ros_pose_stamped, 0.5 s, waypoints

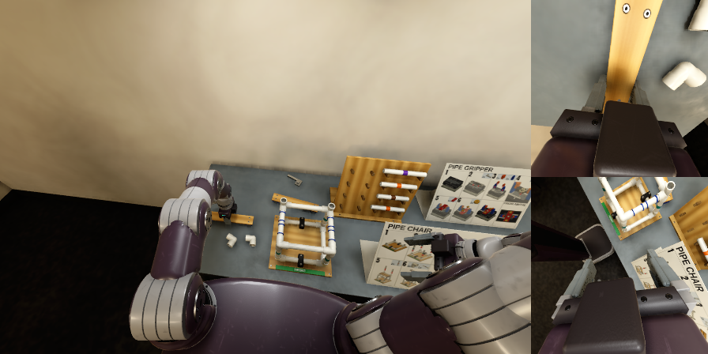R 265 -354 389, 17 51 -84, 95 -32 0, 94. L 503 253 30, -1 0 -100, -100 0 1, 44. Base. Camera 18 9 988, 62 8 -78, 13 -99 0
right_pose: {position: {x: 0.2650, y: -0.3536, z: 0.3892}, orientation: {x: -0.780, y: -0.560, z: -0.228, w: 0.162}}
right_gripper: {position: 0.0939}
left_pose: {position: {x: 0.5034, y: 0.2531, z: 0.0296}, orientation: {x: 0.706, y: -0.708, z: -0.002, w: 0.003}}
left_gripper: {position: 0.0440}
base: {forward: 0.0000, left: 0.0000, turn_left: 0.000}

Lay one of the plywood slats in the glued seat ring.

left_pose: {position: {x: 0.5162, y: 0.2394, z: 0.1038}, orientation: {x: 0.715, y: -0.699, z: -0.003, w: 0.004}}
left_gripper: {position: 0.0340}
base: {forward: 0.0001, left: 0.0001, turn_left: 0.000}
